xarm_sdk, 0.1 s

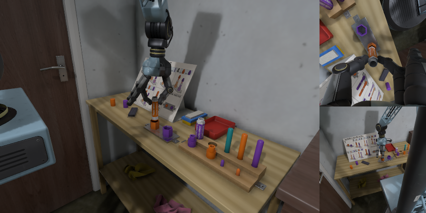R 590 70 940, -4 3 -100, -84 54 5, 18, tips 0 -22 175, 30 106 172, 0 20 178, -30 106 172. Camera 134 -455 1179, 63 69 -36, 74 -67 1
arm.set_servo_cartesian([589.9, 70.3, 940.2, 177.3, 0.1, -122.5])
arm.set_gripper_position(102)
arm.move_thumb(0.0, -21.6, 174.7)
arm.move_index(30.3, 105.6, 171.8)
arm.move_middle(0.0, 20.0, 177.8)
arm.move_ring(-30.3, 105.7, 171.8)

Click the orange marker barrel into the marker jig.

arm.set_servo_cartesian([588.8, 70.8, 932.9, 176.9, -0.1, -122.5])
arm.set_gripper_position(20)
arm.move_thumb(0.0, 12.6, 155.8)
arm.move_index(30.3, 108.6, 169.4)
arm.move_middle(0.0, -33.1, 142.9)
arm.move_ring(-30.3, 108.6, 169.3)
